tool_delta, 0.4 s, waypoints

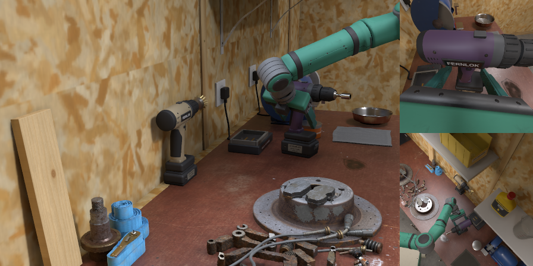R 297 370 1376, 39 64 66, 80 13 -59, 88. Camera 1375, -1 28 96, 100 3 0

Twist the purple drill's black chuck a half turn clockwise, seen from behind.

R492510449540505513500
